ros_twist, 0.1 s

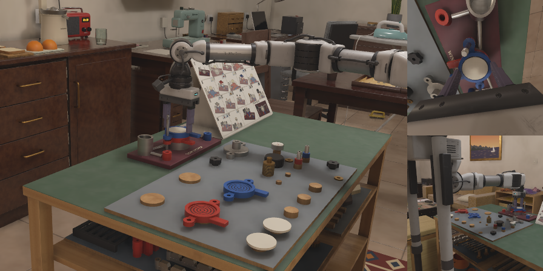R 905 76 79, 0 0 -100, 100 0 0, 68. Base. Camera 153 1233 497, 47 -83 -31, -86 -51 6

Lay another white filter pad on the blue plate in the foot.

twist: {linear: {x: 0.000, y: 0.000, z: 0.032}, angular: {x: 0.00, y: 0.00, z: 0.00}}
gripper: {position: 0.068}
cmd_vel: {linear: {x: 0.000, y: 0.000}, angular: {z: 0.00}}
